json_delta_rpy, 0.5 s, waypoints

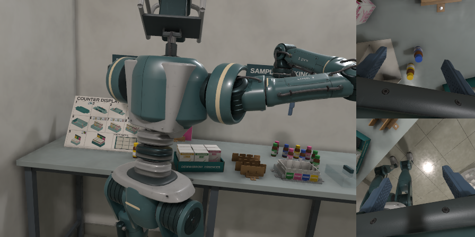R 320 -290 343, -1 0 -100, 0 -100 0, 90. L 512 391 191, -1 -1 -100, 19 -98 1, 97. Base. Camera -642 -494 482, 81 54 -21, 57 -82 7

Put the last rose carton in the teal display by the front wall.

{"right": {"position": {"x": 0.1, "y": -0.1, "z": -0.1}}, "left": {"position": {"x": 1.3, "y": 109.0, "z": -8.1}, "rotation": {"roll": 0.4, "pitch": -0.1, "yaw": 36.7}}, "base": {"forward": -0.1, "left": 0.0, "turn_left": 0.0}}
